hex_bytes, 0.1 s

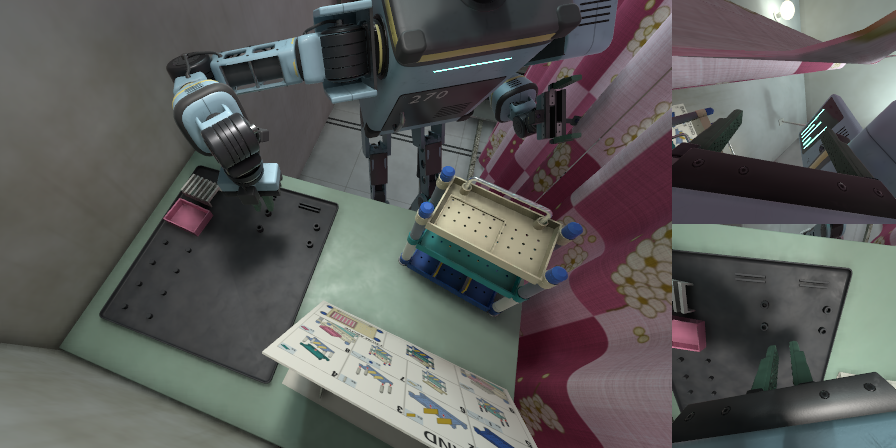R -181 597 357, 2 100 1, 100 -2 -2, 17. L 505 518 545, -12 -80 -59, -8 -58 81, 110. Base. Camera 741, -3 89 46, 100 3 0

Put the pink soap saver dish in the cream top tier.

80C6E987A802809892D76800800800800800800000800800800
